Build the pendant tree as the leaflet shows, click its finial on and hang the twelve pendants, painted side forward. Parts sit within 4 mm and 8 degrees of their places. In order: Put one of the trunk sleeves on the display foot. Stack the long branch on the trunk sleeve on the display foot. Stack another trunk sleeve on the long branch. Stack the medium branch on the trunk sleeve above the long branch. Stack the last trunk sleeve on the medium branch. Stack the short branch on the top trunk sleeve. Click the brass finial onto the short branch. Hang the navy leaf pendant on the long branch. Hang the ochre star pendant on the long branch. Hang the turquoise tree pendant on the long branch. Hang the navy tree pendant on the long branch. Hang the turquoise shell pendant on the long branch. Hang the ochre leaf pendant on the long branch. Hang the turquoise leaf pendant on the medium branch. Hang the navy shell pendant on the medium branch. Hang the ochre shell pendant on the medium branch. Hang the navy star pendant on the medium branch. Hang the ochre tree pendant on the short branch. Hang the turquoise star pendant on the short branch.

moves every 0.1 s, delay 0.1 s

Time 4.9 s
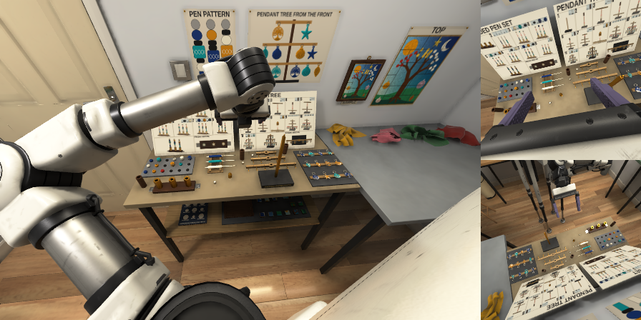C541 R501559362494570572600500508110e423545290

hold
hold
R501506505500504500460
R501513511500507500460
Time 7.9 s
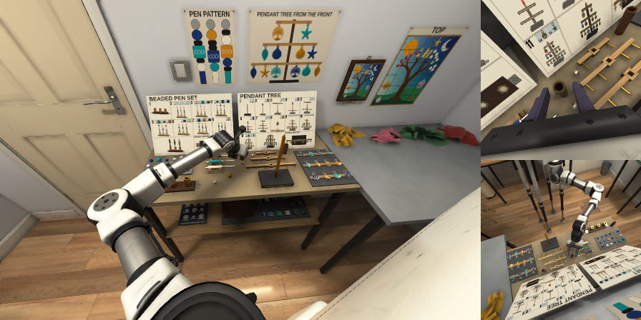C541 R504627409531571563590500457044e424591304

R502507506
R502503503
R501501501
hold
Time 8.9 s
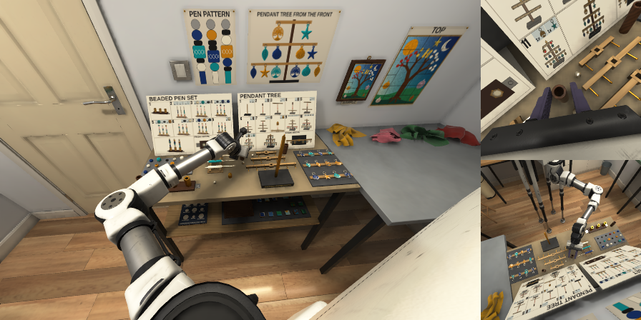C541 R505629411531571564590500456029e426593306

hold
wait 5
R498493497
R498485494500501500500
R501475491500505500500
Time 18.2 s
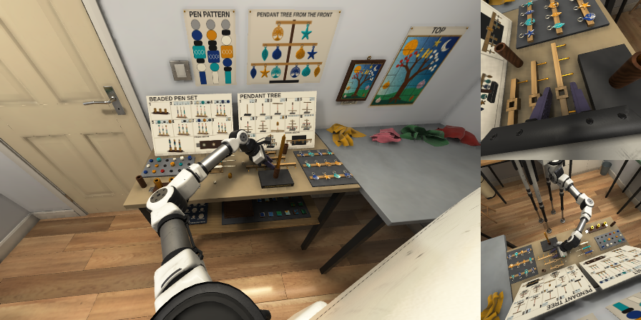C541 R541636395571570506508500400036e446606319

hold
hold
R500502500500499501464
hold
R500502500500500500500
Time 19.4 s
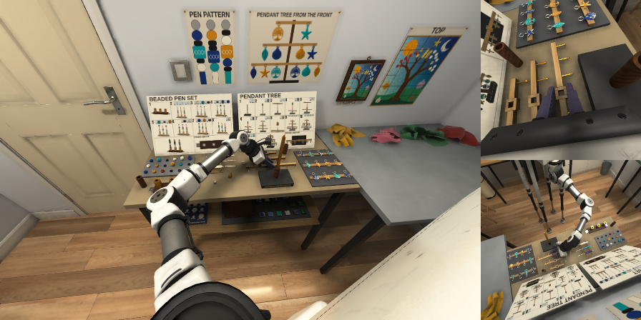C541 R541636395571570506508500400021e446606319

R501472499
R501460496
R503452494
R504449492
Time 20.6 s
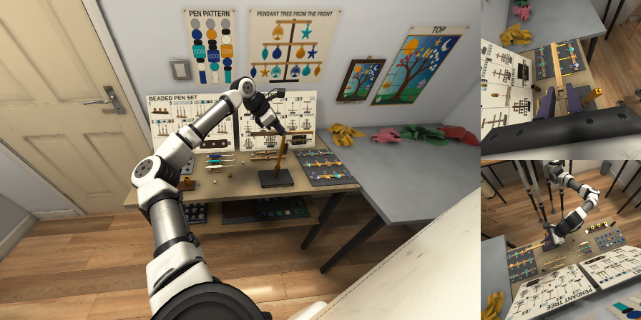C541 R544582385571571505508500400021e446577322

R500480492
R500488495
R499494498
hold
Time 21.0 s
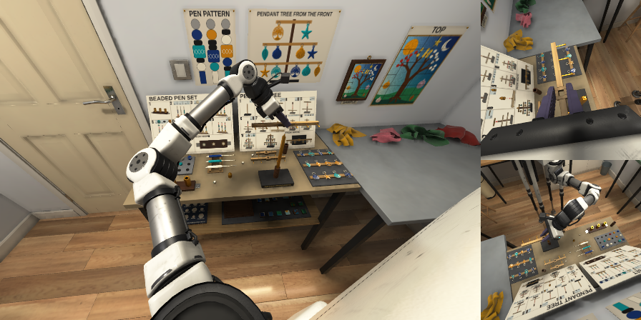C541 R544572382571570505508500400021e446572322

R500500500
hold
hold
R499501495
R497501489
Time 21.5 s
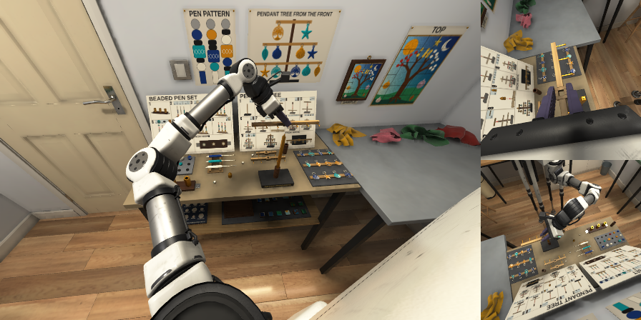C541 R544572381571570505508500400021e445572322

R496502483
R496503479
R496504481
R497506485
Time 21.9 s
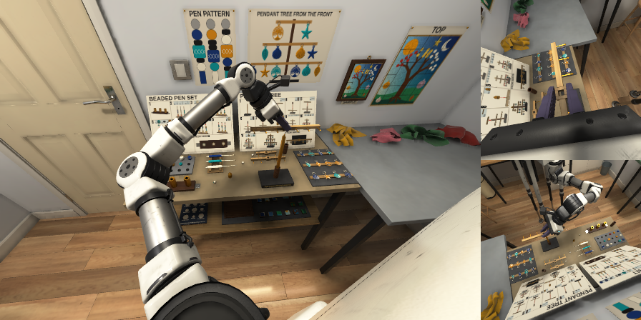C541 R543573375571570506508500400021e441573319

R498510491
R499513497
R500515500
R500519500
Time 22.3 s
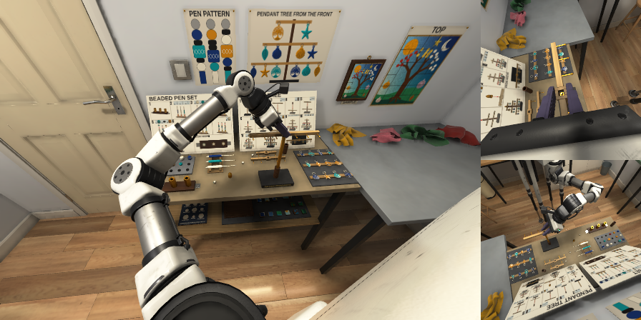C541 R542578372571570505508500400021e438577317

R500527500
R500535500
R500541500
R500543500
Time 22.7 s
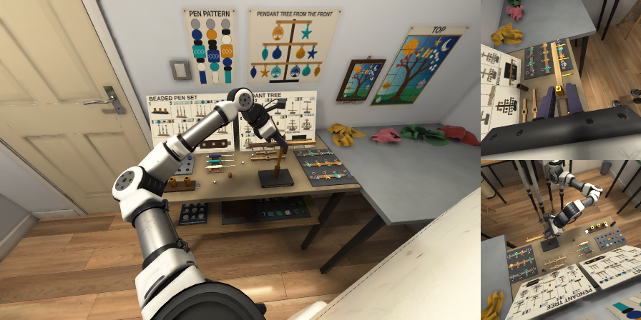C541 R542589372571570505508500400021e436582316

R500543500
R500543499
R500539499
R500533499
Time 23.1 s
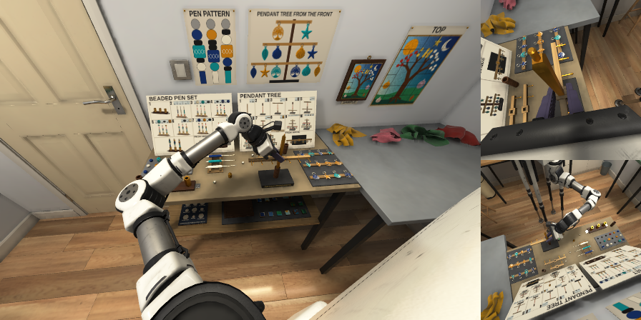C541 R542607372571570506508500400021e434592314

R500521499
R500511499
hold
hold
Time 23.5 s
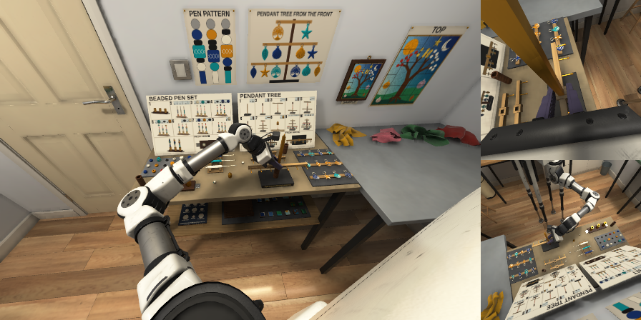C541 R542615372571570506508500400021e434598312

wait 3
R500500499500501501513
hold
hold
R500500500499500500500
hold
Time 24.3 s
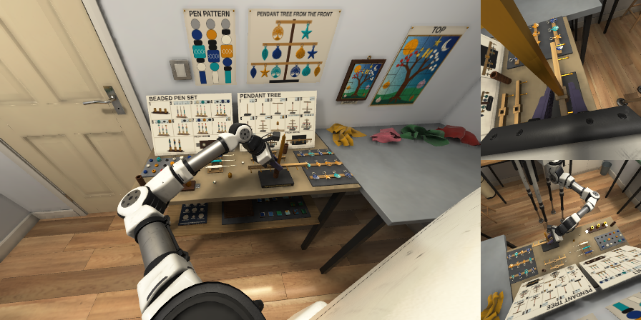C541 R542615371570571505507500400034e434598312

hold
R500500500
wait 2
R496496499
R491491499
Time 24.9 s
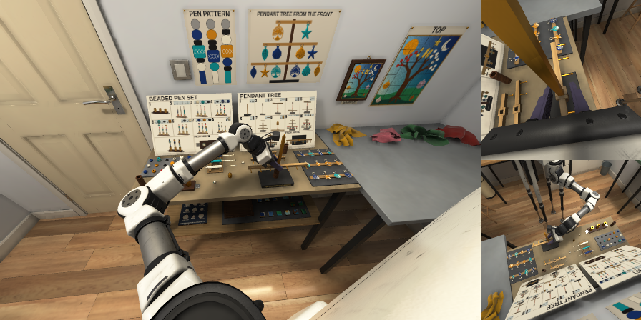C541 R541615371571571505507500400034e433598312

R484484499
R480481503500499500510
R480484519500493500500
R484492536500486500500
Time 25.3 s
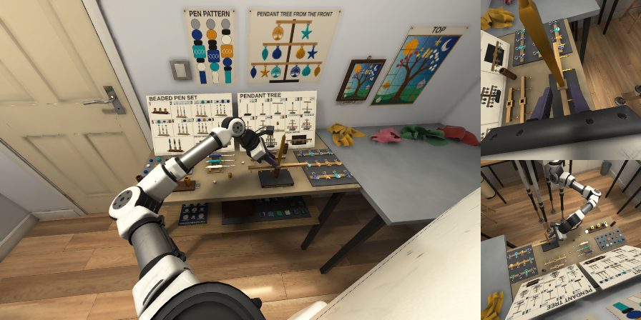C541 R534608374570571508511500401034e431594310

R498502547500483500500
R513511550500484500500e521496519
R525516548501485500500e528499523
R531518544501486500500
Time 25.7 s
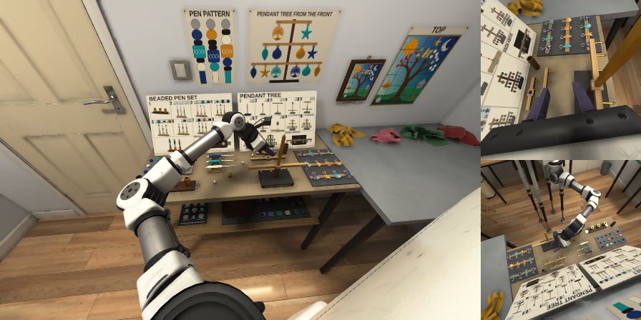C541 R537611394567571523533499406044e438592317

R534518541501487500500
R535518540501487501500
R531516536501488500500
R527513530501490500500
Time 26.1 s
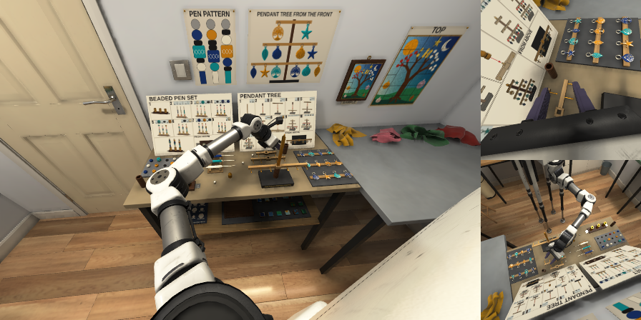C541 R551618410561571535549500413044e453591326

R519509522501492500500
R512505514501495500500
R505502506
R502501502500499500500
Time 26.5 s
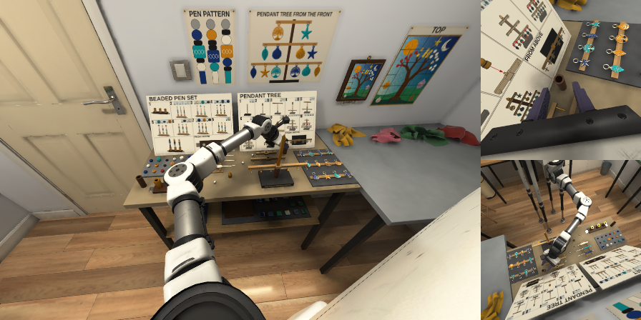C541 R557621417559571539556500417044e459590329

hold
hold
hold
R502503501
R505506503
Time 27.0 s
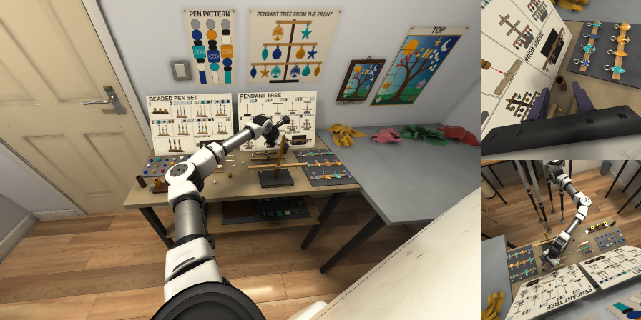C541 R557621417558571540556500417044e460590329

R508510505
R510512507
R511514508
R511514508
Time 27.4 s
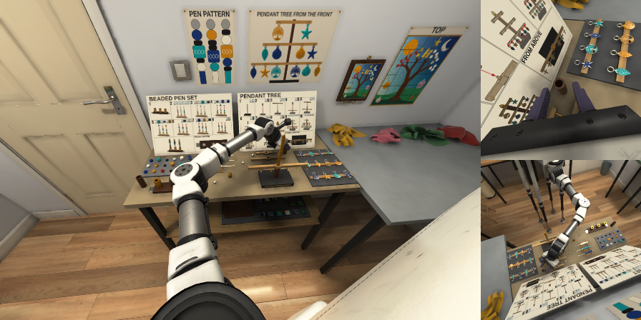C541 R560625419559571540556500417044e465592330

R508511506
R505507504
hold
hold
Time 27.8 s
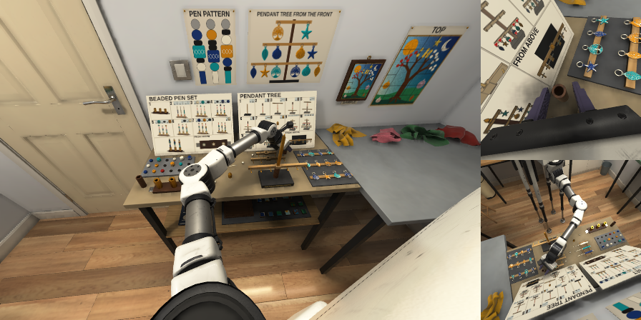C541 R563629421559571540556500417044e468594331

hold
R500500500500500500460
R500500500500500500460
R500500500500500500460
R500500500500500500460
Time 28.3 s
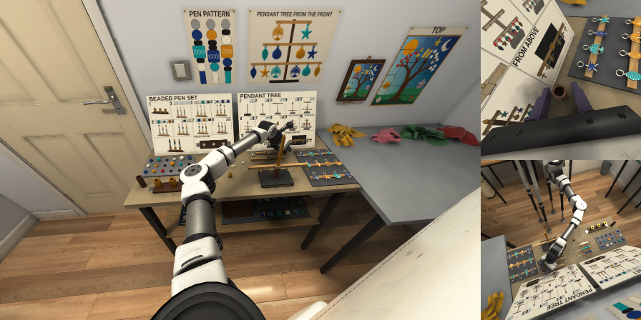C541 R563629421558571540556500417026e468594331

hold
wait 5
R498493498
R495485496
R490474491
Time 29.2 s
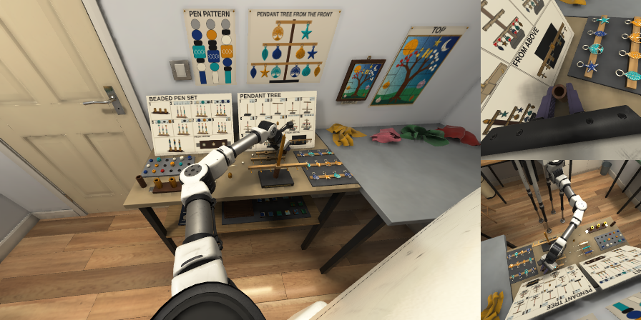C541 R563628421558571540556500417022e467592331

R486465485
R483459479
R482456476
R481455474
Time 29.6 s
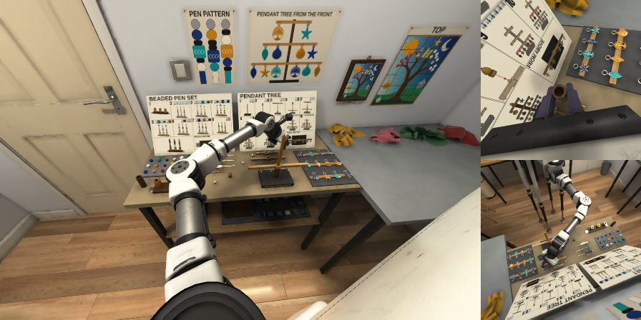C541 R557613414558571540556500417022e457584328

R481455474
R482455473
R482455473
R483455472
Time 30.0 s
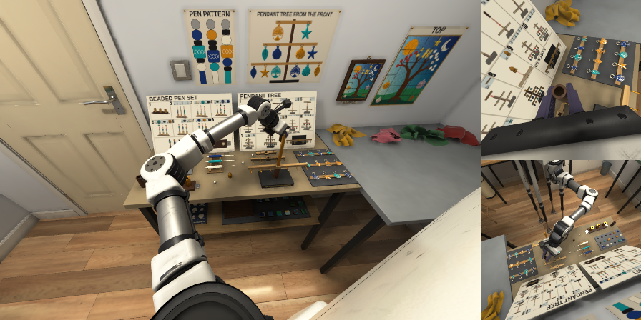C541 R549594403558571540556500417022e446575323

R483455472e483482487
R484457472
R486460472
R489466475
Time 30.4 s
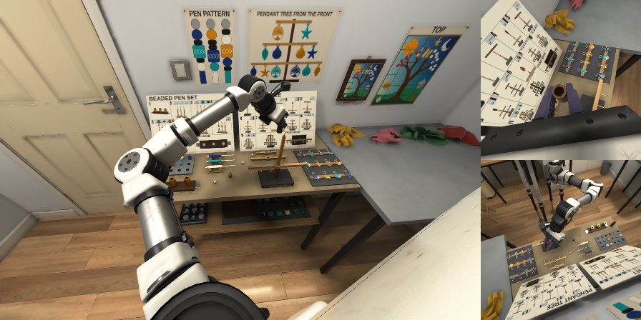C541 R542576391558571540556500417022e439567317

R492474479
R495483485
R498491490
R500496495
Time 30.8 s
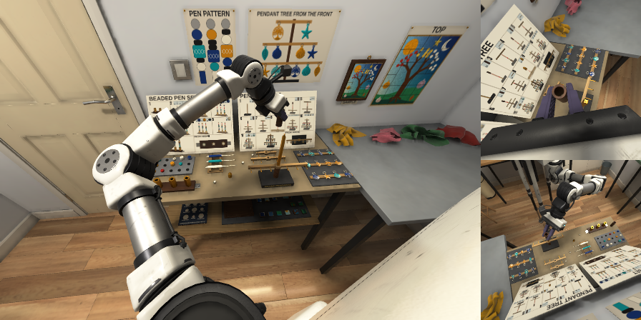C541 R538566383559571540556500417022e436563314

hold
hold
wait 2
R501501496
R503501491
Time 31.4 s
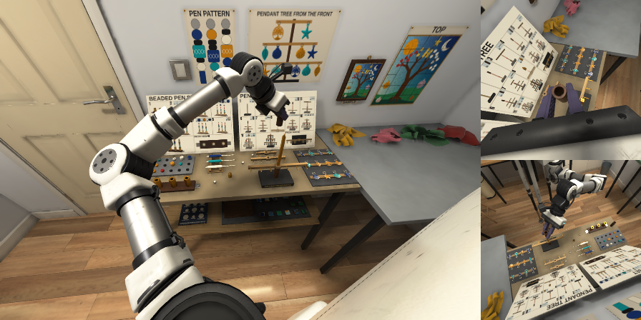C541 R539565382559571540556500417022e436563314

R506502485
R508502481
R507504481
R505506485
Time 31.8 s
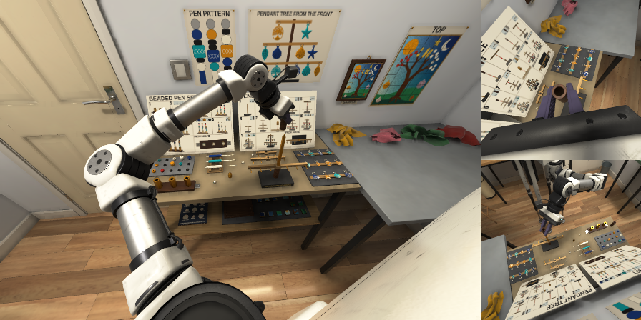C541 R541566375559570540556500417022e434562312

R503510492
R501512497
R500515499
R500517500
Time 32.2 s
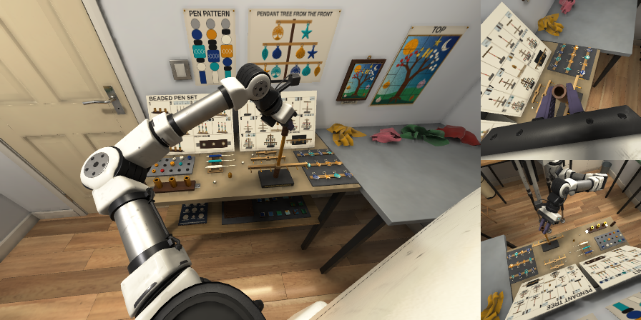C541 R542571373559571540556500417022e433564311

R500524500
R500531500
R500537500
R500541500
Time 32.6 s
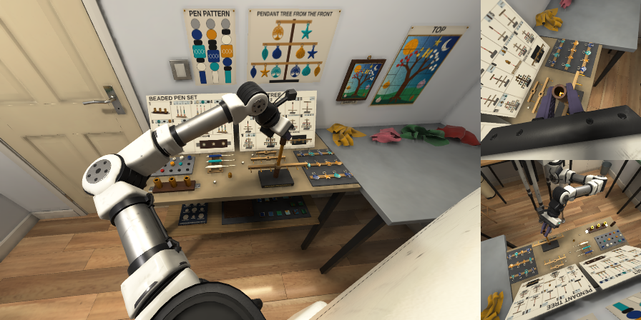C541 R542583373559571540556500417022e431570311

R500542500e494526498
R499541500
R500538500
R500530500
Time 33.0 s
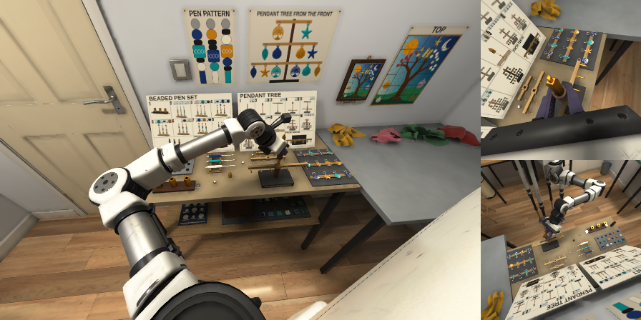C541 R542600373559571540556500417022e429580310

R500519499
R500510500
hold
R500501500
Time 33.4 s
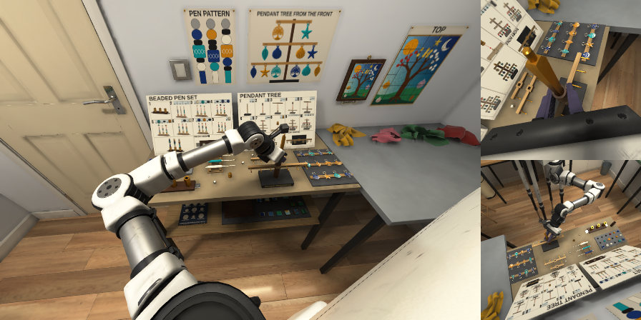C541 R542606373559571540556500417022e429583310

hold
hold
hold
R500500500500500500514
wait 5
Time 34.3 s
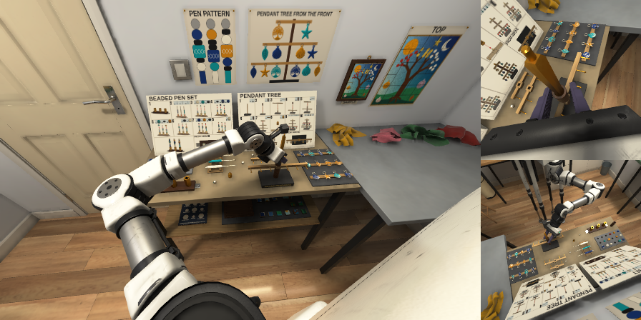C541 R542606373559571540556500417036e429583310

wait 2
R496495497
R491490494
R486484491
R482480492499502501500
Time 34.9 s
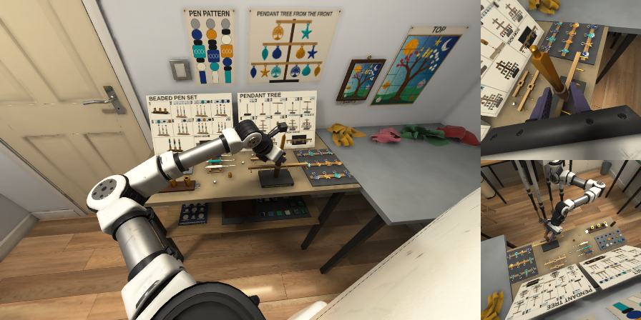C541 R539602371559571540556500417036e426581307

R477482503498508504500
R474488517496514506500
R482503531496516507500
R492517541496516507500
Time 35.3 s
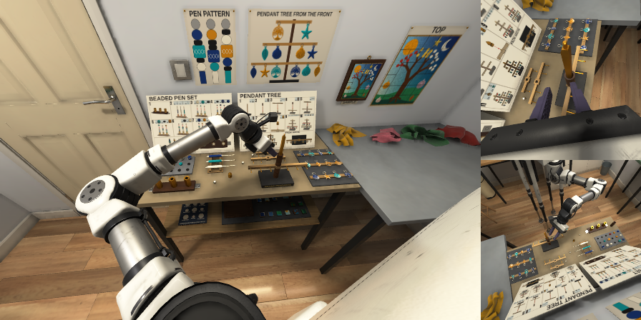C541 R530598377559576528542500409036e427580308

R501529545497514506500
R507533544498512506500
R510537542499511506500
R512538539499511506500
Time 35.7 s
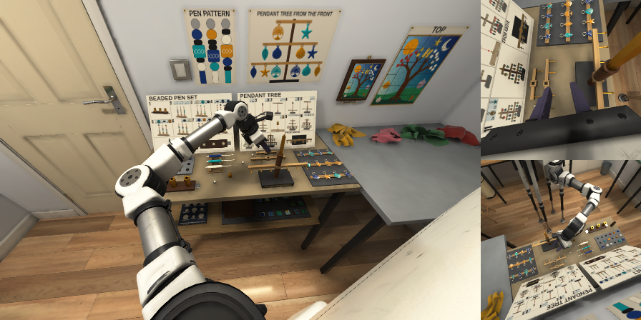C541 R531609393556581515526499403036e437582317

R511537534500511506500
R509531528500510506500
R506523518500507505500
R504514510500505503500
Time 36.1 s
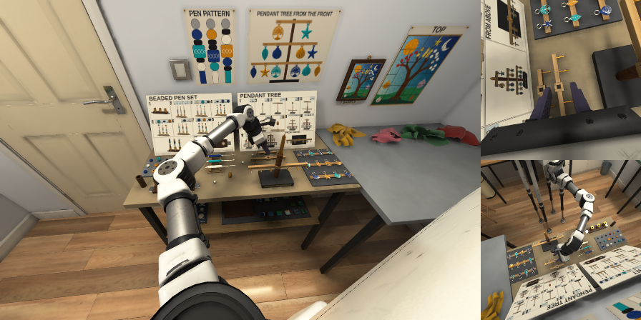C541 R536624406551586504510499400036e457586328

R501507505
hold
hold
hold
hold
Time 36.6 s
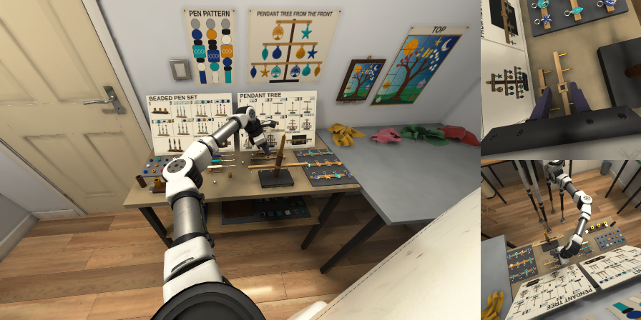C541 R536625407550587503508499400036e459586329

R501503500
R502507500
R503513500
R503516500
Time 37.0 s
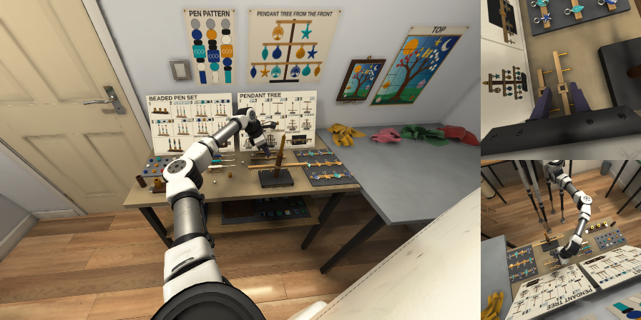C541 R537628407550587503508500400036e460587329

R504517500501499500500
R504516500
R503513500
R501509500
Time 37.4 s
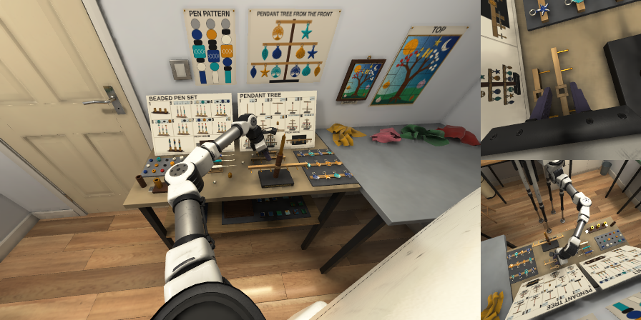C541 R538634407550586505509500400036e460590329

R501504500
hold
R500502500500500500464
hold
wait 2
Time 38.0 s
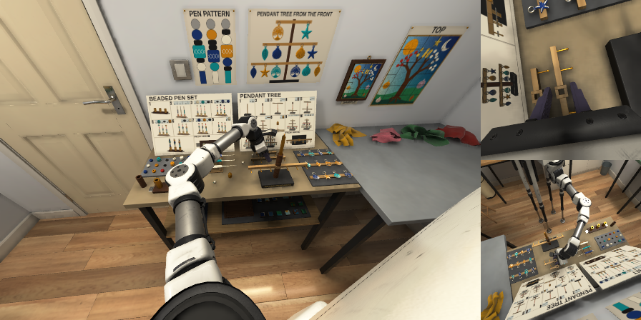C541 R538636407550586505508500400031e460591329

hold
hold
hold
hold
R500494500
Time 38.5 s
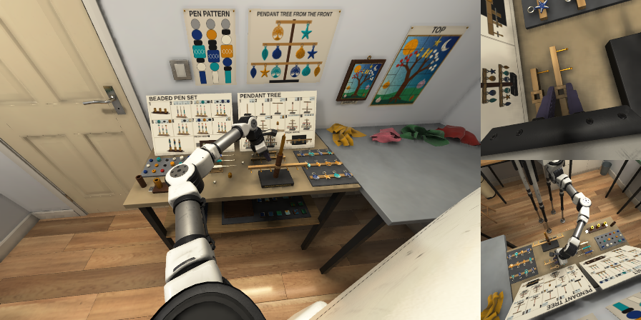C541 R538636407550586505509501400021e460591329

R500485500
R501470497
R501459492
R501451486
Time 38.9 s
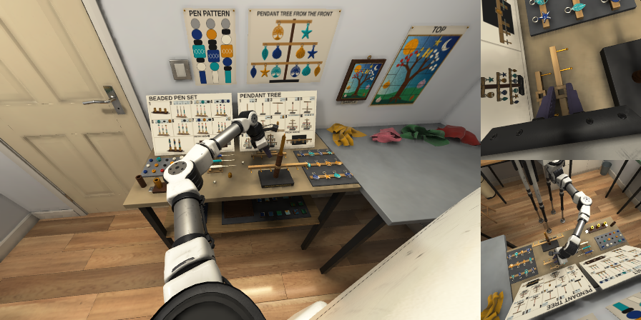C541 R539625406550586505509501400021e459586329

R502448483
R502447480499501500500
R502447478
R501447478
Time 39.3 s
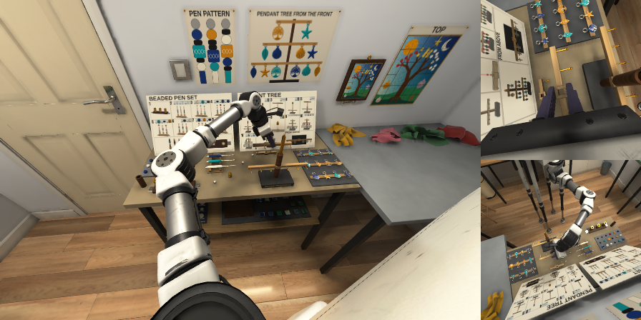C541 R539603398550586504508500400021e455575327

R501448477
R501450476
R501453476
R501461479
